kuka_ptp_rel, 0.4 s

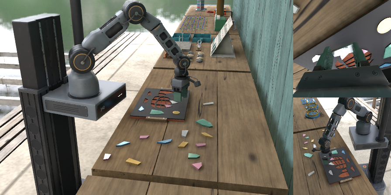R joints -37 45 98 0 37 47, 442 288 878, 0 0 -100, -17 -99 0, 51. Torso joints 554. Base. Camera 884 -1188 1506, -36 85 -38, 92 39 -2

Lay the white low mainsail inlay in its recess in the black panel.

PTP_REL {A1 -7.03, A2 -7.07, A3 16.02, A4 0.39, A5 -9.20, A6 -0.75}
GRIP(44.9)
